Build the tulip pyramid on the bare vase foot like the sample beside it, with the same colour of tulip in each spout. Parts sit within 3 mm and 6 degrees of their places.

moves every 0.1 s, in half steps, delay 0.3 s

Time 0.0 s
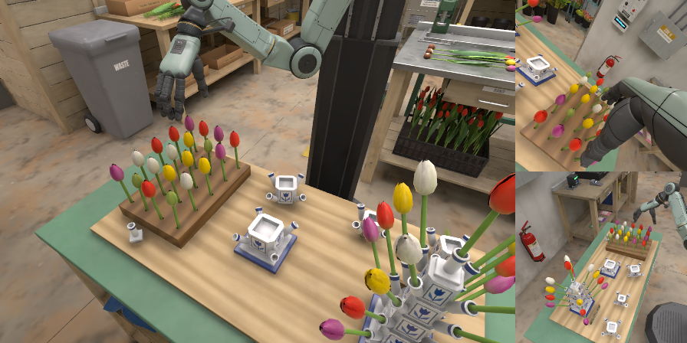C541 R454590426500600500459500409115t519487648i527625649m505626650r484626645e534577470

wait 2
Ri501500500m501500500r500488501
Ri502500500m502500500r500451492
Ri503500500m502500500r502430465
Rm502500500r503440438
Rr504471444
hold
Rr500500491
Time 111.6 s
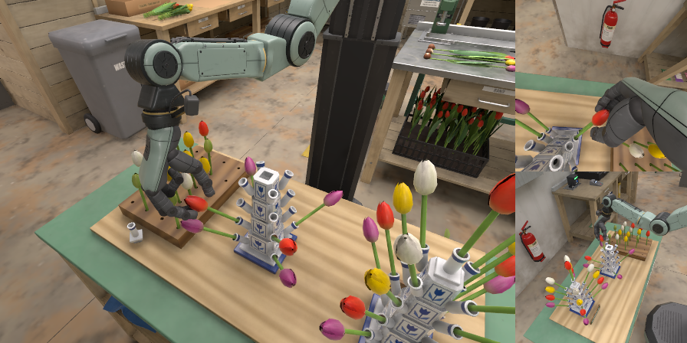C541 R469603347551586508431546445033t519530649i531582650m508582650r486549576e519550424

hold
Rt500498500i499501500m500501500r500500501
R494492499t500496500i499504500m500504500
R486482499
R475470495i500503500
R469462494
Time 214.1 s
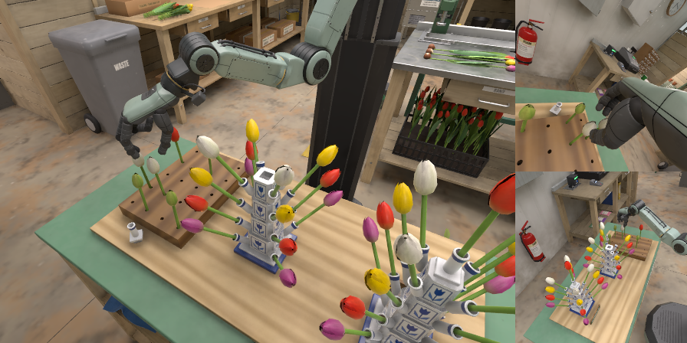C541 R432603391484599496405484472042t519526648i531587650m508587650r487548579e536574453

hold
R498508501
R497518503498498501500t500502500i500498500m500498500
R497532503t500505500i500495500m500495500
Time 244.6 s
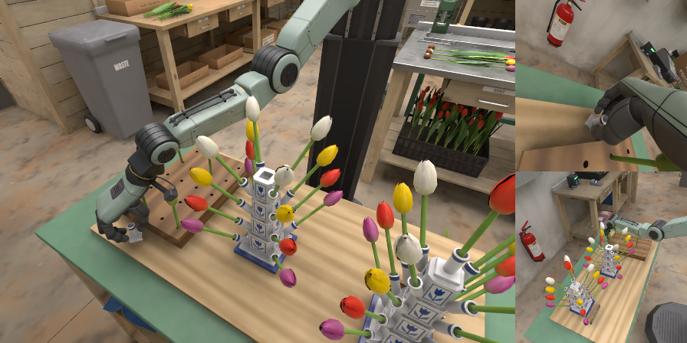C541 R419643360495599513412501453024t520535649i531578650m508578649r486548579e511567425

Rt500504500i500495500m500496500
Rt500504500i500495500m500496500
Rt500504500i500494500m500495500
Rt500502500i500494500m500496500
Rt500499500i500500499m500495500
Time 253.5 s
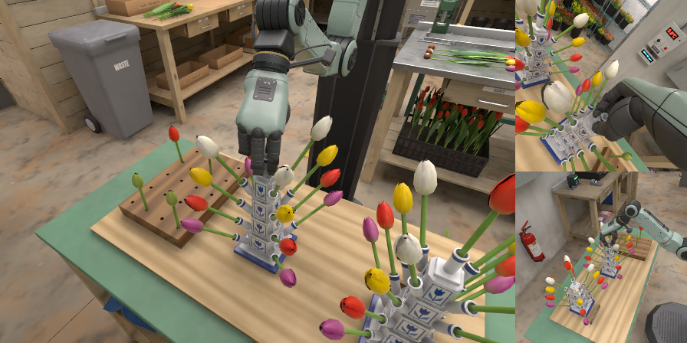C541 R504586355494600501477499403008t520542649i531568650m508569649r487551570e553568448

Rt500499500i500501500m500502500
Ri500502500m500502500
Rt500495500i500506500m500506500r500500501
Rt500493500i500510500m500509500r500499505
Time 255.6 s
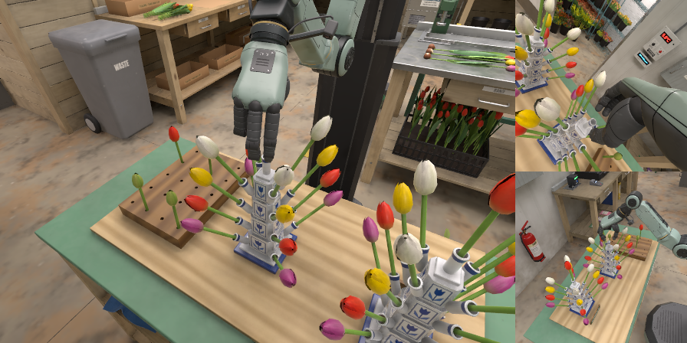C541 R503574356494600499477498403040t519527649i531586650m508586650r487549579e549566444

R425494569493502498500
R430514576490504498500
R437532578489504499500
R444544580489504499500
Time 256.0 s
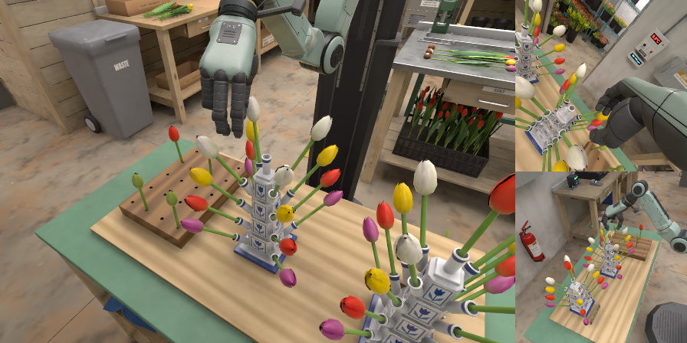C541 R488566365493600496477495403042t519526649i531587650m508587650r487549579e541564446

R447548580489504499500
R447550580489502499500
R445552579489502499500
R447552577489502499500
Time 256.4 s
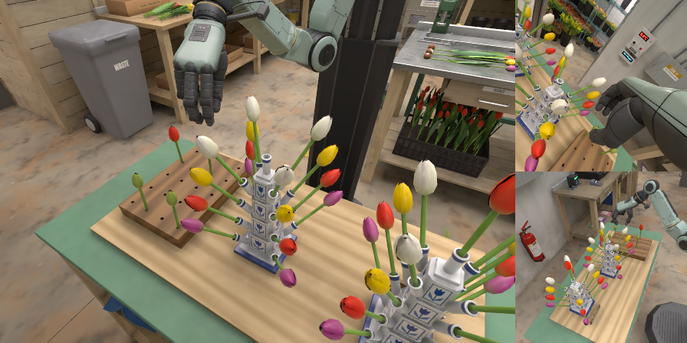C541 R474572382495599488475487404042t519526649i531587650m508587650r487549579e540567457

R447554577490502500500
R444550577491500502500
R444548577493500501500
R441546577493500501500
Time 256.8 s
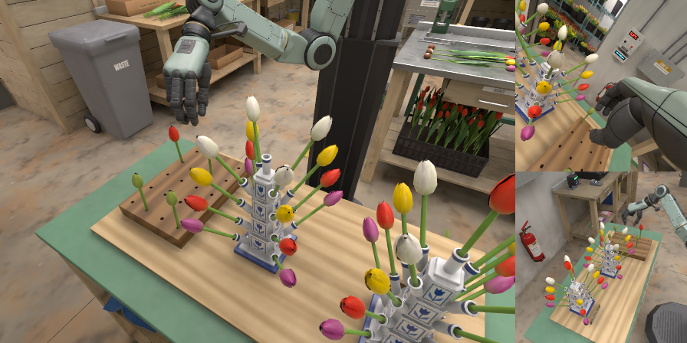C541 R462583399496598479473478406042t519526649i531587650m508587650r487549579e542569467

R440546575493498501500
R443542570494498502500
R449534560494498502500
R460526546494500502500
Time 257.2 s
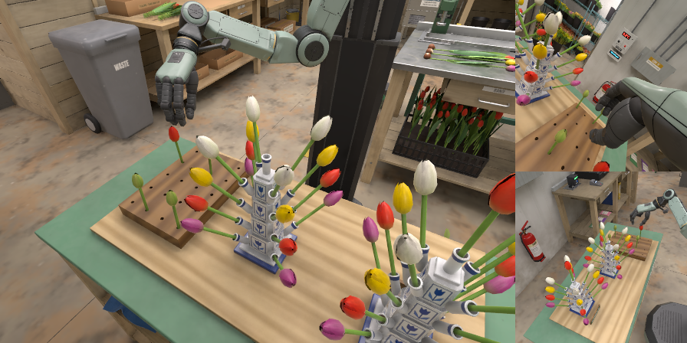C541 R449594416496596472474472408042t519526649i531587650m508587650r487549579e538568473

R474518529497500503500
R487510513498500501500
hold
R500500500
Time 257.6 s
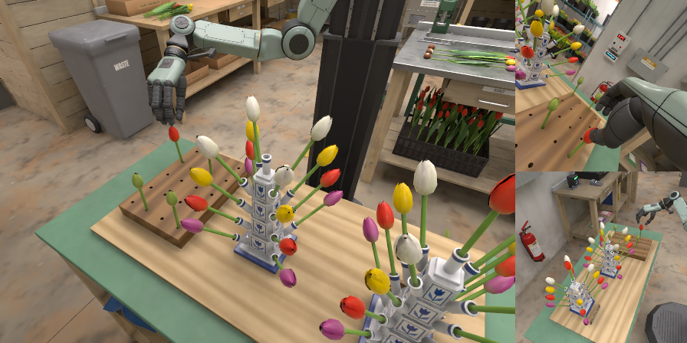C541 R438602429495594466475466409042t519526649i531587650m508587650r487549579e529564478

R500500500
hold
hold
hold
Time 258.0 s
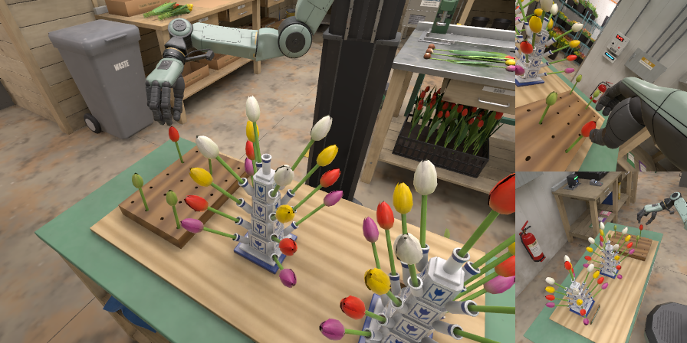C541 R436603430495594465476465410042t519526649i531587650m508587650r487549579e527564478

R500508497
R501518494t500504500i500496500m500497500
R501530494i500497499m500498499
R499538493t501507499i499496499m500496499r500500498
R499536493501500502500t500502500i500498500r500500501
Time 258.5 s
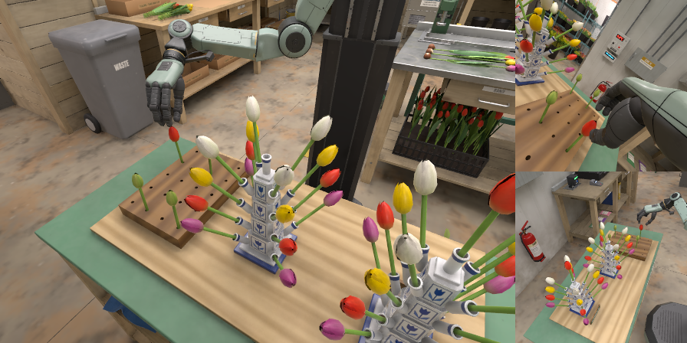C541 R436604430495594465476465410042t519526649i531587650m508587650r487549579e527564478

R501530494t500502500i500499500m500499500r500500501
R500524497t500504500i500498500m500498500r500500498
R500518497t500499500i500499500r499500500
Rm500499500r500500501
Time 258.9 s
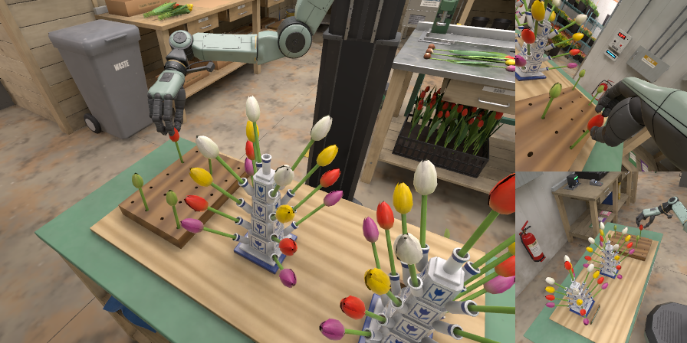C541 R436612429495594466476465409033t520531649i531583650m508583650r487549579e527564478

Rr500500502
Rt500502500i500498500m500499500
Rt500505500i500495500m500496500
Rt500505500i500495500
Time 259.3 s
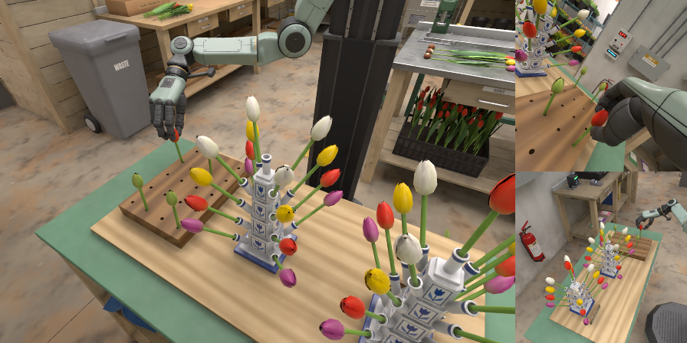C541 R436615428494594466476465409032t519531649i531581650m508582650r486549580e527563477

Rt500505500i500495500m500495500
Rt500502500i500499500m500499500
Rt500506498i499498499m500499499r500500498
Rr500500496
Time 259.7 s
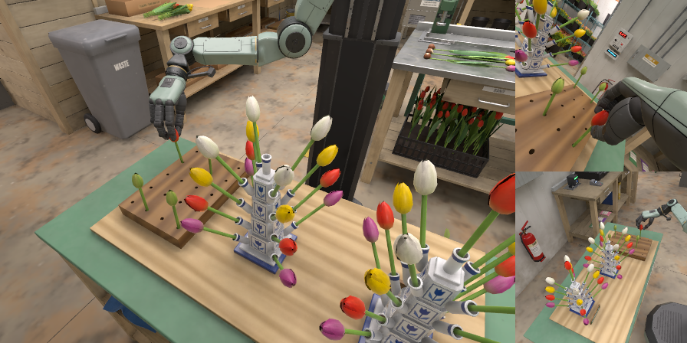C541 R436615428494594466476465409026t519534649i531578650m508579650r487549580e527564477

Rt501507498i499496499m500496499
Rt501506499r500500496
hold
Rr500500497
hold
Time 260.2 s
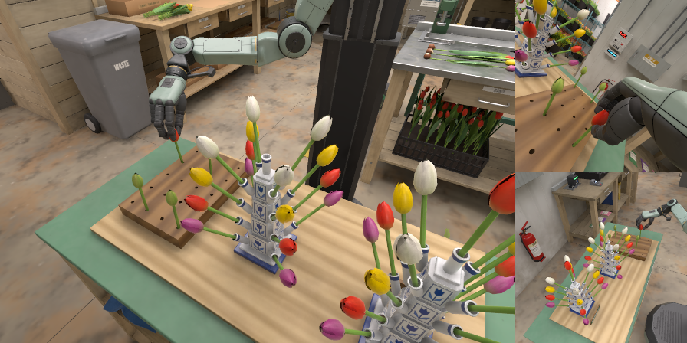C541 R436615428494594466476465409024t519535648i530578650m508579649r487549577e527564477

R500490500m500498499r500501498
R500478500
R499462498
R499450498
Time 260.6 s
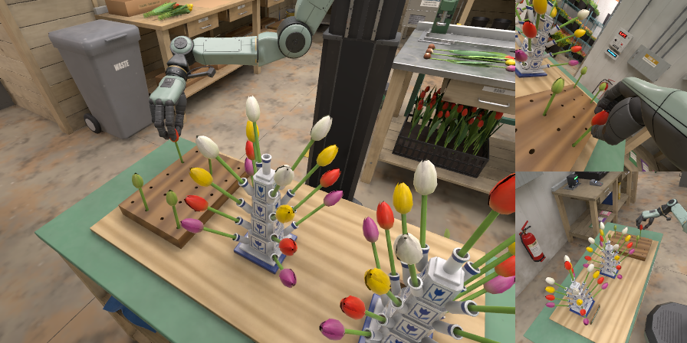C541 R436615428494594466476465409023t519535649i530577650m508577650r487549573e527564477

R499452498
R500464497
R510470487
R522470477
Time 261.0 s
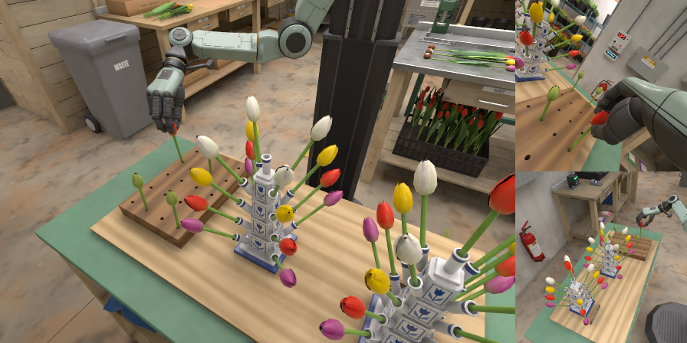C541 R436607428494594466476466409023t520535649i530576650m508577649r487550572e527564477

R538464461500498500500
R551454448
R559446439
R562442436500500500500
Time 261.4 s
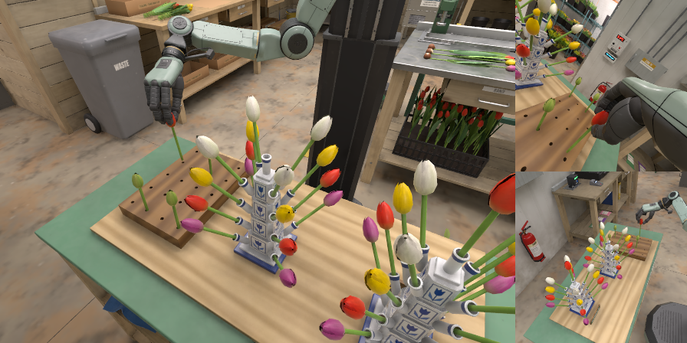C541 R438600425494594466476466409023t520535649i530576650m508577649r487550572e529565476

R562442436
R560440438
R560440438
R557438437500500500500
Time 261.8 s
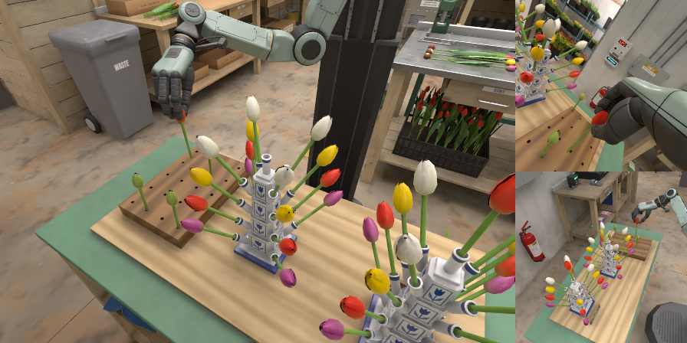C541 R450589413494594467476466409022t520535649i530576650m508577649r487550572e538568473

R557436437
R556434439
R554432440500500500500
R554432440
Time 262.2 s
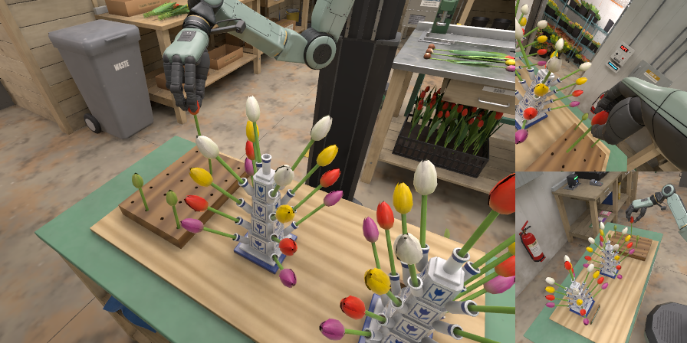C541 R464575399494594467476467409022t520536649i530576650m508577649r487550572e543570469

R554434440500500500500
R554434437
R558438435500500500500
R561446432
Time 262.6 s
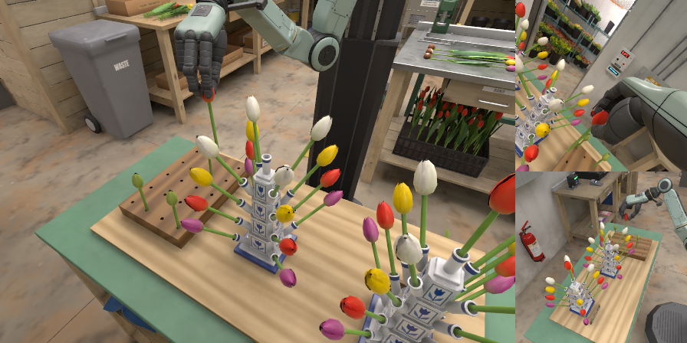C541 R476560386493594468476467409022t520536649i530576650m508577649r487550572e543569463

R565454431
R565460431500498500500
R560472438
R549480449
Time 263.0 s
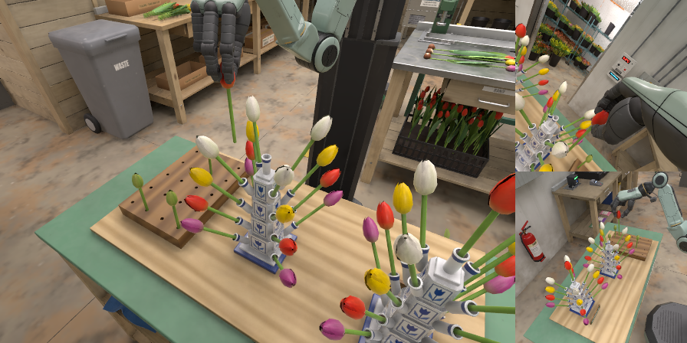C541 R489547371493595468476467409022t520536649i530576650m508577649r487550572e541566454

R533488468
R519494482500498500500
hold
R502500499
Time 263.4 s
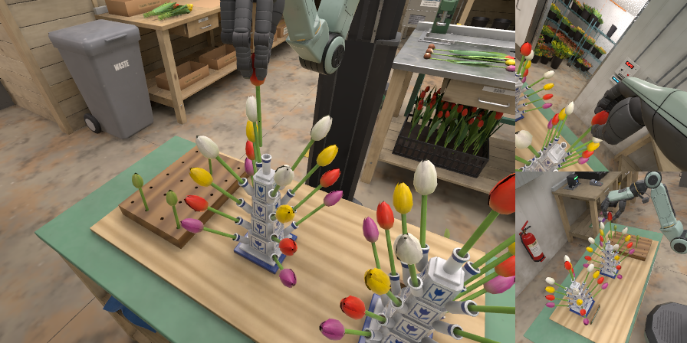C541 R502540358493595469476468408022t520536649i530576650m508577649r487550572e543564444

hold
hold
hold
hold
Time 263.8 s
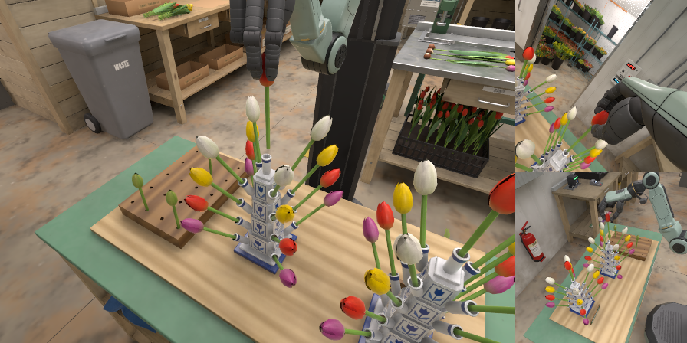C541 R504539355493595469477468408022t520536649i530576650m508577649r487550572e544563442

hold
R501504502497500503500
R503508503495500507500
R504512502495500507500
R504514502495500504500t499505499i500497500r500501499
R501518502
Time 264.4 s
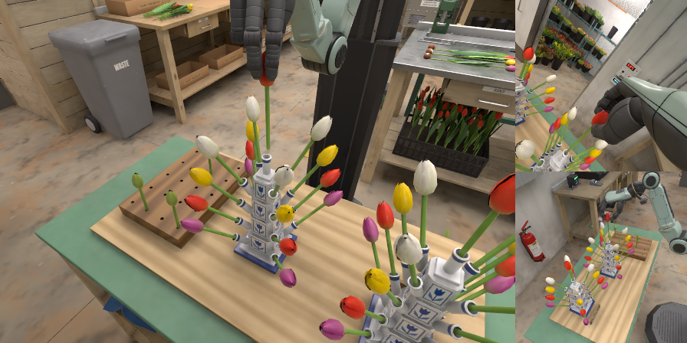C541 R504540355492594468477467408022t520536649i530576650m508577649r487550572e544564443

R498520501
R500518500
R500514500
R500510500
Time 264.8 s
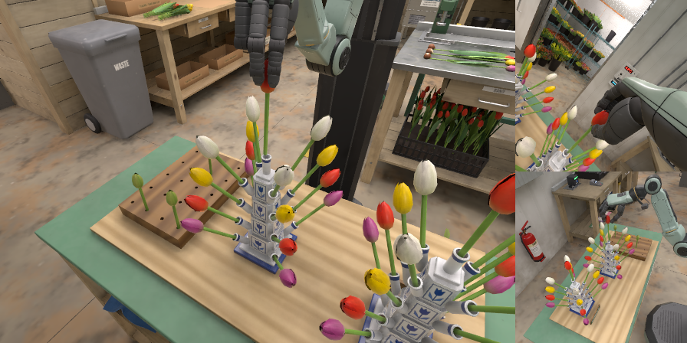C541 R505543356489593465478463409022t519536649i531576650m508577649r487551571e548566447

hold
hold
hold
R500506500t502505499i500498499
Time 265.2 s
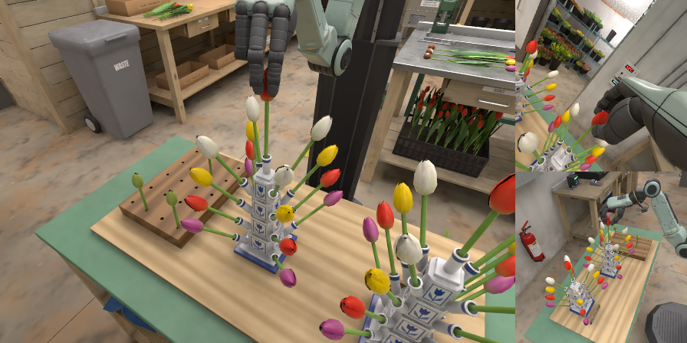C541 R505546356489593465478464409022t518536649i531576650m508577649r487551571e549567449

R500514500
R500520500
R500522500
R500522500
R501520502
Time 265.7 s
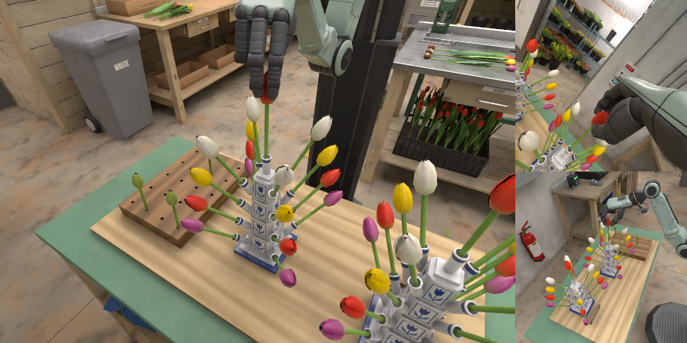C541 R505548356489593465478464409022t519536649i531576650m508577649r487551571e550568450

R500514500
R500508500t500504499
R500504500t500501500i500499500m500499500
R500502500t500499500i500501500m500501500
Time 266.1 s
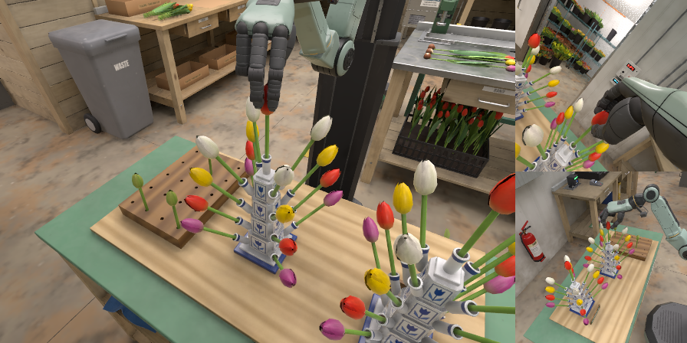C541 R505553356489593465478464409022t520536649i531576650m508577649r487551571e552569453

hold
Rt500499500i500501500m500501500
Rt500499500i500501500m500501500
Rt500496500i500503500m500503500
Rt500495500i500506500m500505500r500499503
Rr500498505
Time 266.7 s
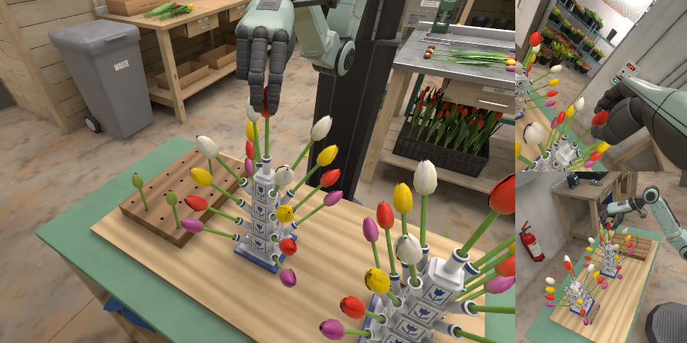C541 R505554356489593465478464409024t519534649i531577650m508578649r487551571e553569453

Rr500499506
Rr500499505
hold
Rr500499502
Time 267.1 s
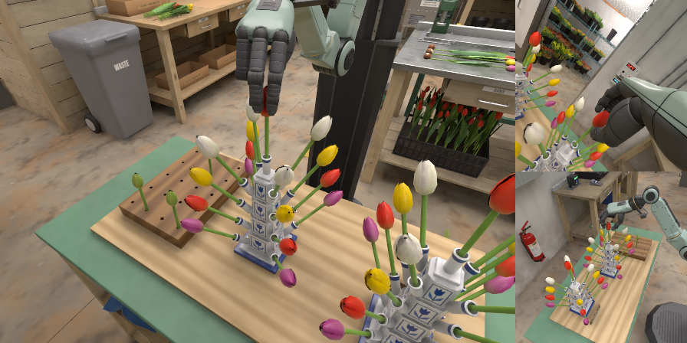C541 R505554356489593465478464409034t519530649i531583650m508583649r487549575e553569453

hold
Rr500500501
R500498500t500498500i500501500m500501500
R501490502t500496500i500503500m500503500
R502476506t500498500i500501500m500501500
R502454509t500496500i500504500m500504500
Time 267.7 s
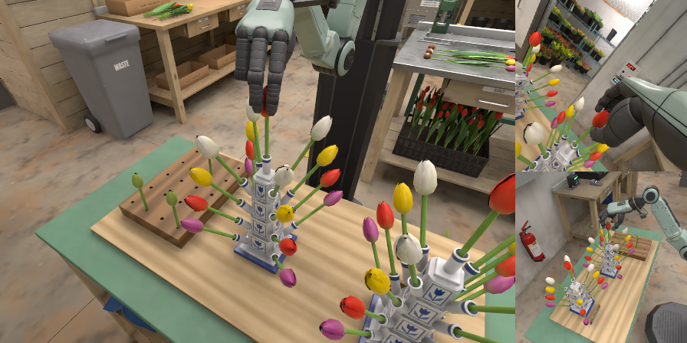C541 R505554356489593465478464409035t519529649i531583650m508584649r487548579e553569453

R506436511t500494500i500507500m500506500
R515418511499502496500t500491500i500510500m500510500
R523406509496504493500t500492500
R528410506495506491500
